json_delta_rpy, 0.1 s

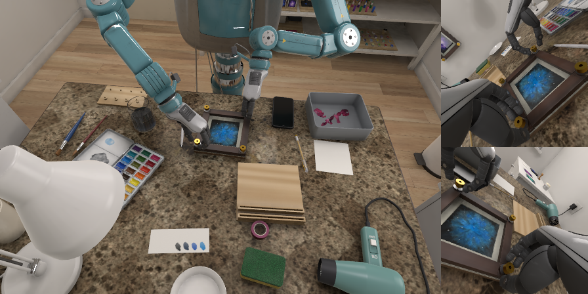R 590 -37 50, 0 -1 -100, 40 92 -1, 24, tips 15 28 124, 24 66 126, 6 66 125. L 441 111 51, 0 -1 -100, -100 5 0, 24, tips 15 -27 125, 24 -66 125, 7 -66 125. Base. Camera 1071 98 672, -60 -8 -80, -12 99 0

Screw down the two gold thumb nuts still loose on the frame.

{"right": {"position": {"x": -0.3, "y": -0.5, "z": 0.4}, "rotation": {"roll": -0.1, "pitch": 0.1, "yaw": 8.6}}, "left": {"position": {"x": -0.5, "y": 0.4, "z": 0.0}, "rotation": {"roll": 0.1, "pitch": 0.0, "yaw": 8.1}}}
